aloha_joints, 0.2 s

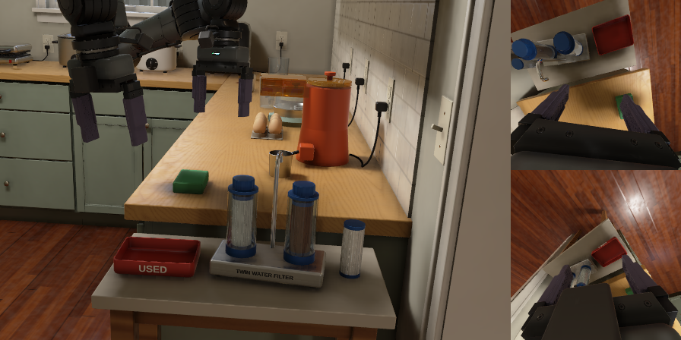R joints 36 79 -70 142 -67 -36 -101, 248 -295 283, 14 5 -99, -88 46 -11, 94. L joints 8 -7 -39 104 13 -111 91, 389 -35 286, 0 -10 -99, -90 43 -5, 94. Torso joints 718. Base. Camera 513 -1164 497, -4 96 -28, 100 6 4
[0.148, -0.115, -0.676, 1.808, 0.225, -1.936, 1.595, 1.00, 0.637, 1.379, -1.224, 2.477, -1.167, -0.635, -1.760, 1.00, 0.718, 0.000, 0.000, 0.000]

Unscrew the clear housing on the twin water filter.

[0.147, -0.114, -0.677, 1.810, 0.225, -1.937, 1.596, 1.00, 0.636, 1.380, -1.225, 2.478, -1.166, -0.635, -1.759, 1.00, 0.718, 0.019, -0.056, 0.000]
